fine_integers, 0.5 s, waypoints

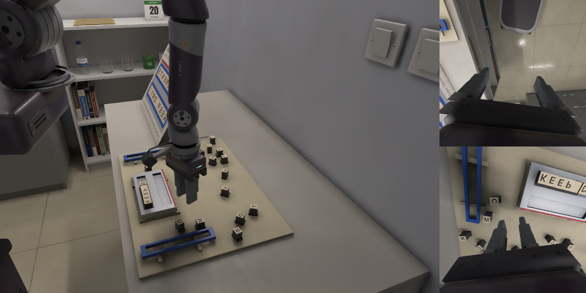R 32 -472 893, 0 1 -100, 78 63 1, 28. L 350 -16 1031, 0 0 -100, 0 100 0, 94. Base. Camera -559 -495 1381, 86 -8 -51, -9 -100 2
3240,-47214,89322,-13572,-28305,-157,2811,34965,-1631,103137,-1,-31400,-19,9400,0,0,0

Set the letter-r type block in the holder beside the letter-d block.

-5426,-59093,88697,-16487,-26682,-76,2811,34933,-1653,103145,-1,-31405,-16,9400,-3,0,-3
